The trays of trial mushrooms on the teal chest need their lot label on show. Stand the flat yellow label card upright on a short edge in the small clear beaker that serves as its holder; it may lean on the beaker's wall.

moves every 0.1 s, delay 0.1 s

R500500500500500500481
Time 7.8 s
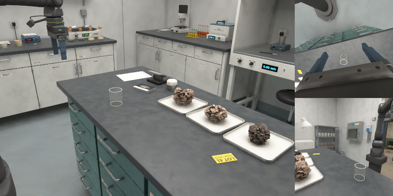C523 R404558496500600500443500582110

R503501498500502500500
R509503495500504500500
R519507490500508500500
R531511484500513500500
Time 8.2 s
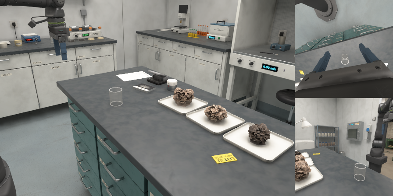C523 R407559495500600500447500584091

R540513478500516500500
R548515473500518500500
R550516472500518500500
R551516472500517499500
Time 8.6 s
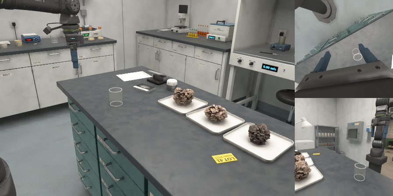C523 R426566485499600500469499595091

R552515472500517499500
R552515471499516500500
R553515471499515500500
R553515471500515499500
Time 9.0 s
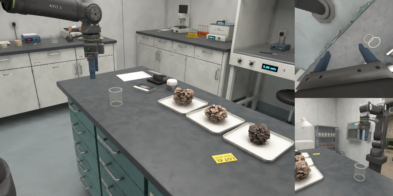C523 R448572472499600500494500600091

R553515471500515499500
R553515471499515499500
R553515472499515499500
R553515472500514499500
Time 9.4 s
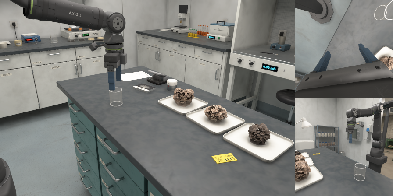C523 R474580457500600500520500598091

R553515472500514499500
R553515471500515500500
R552516472500515500500
R553516471499515499500
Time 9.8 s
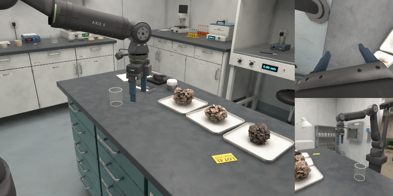C523 R497586445499600501541500591091

R551516472499515499500
R553517472500515499500
R552518472500516499500
R550518473500516500500
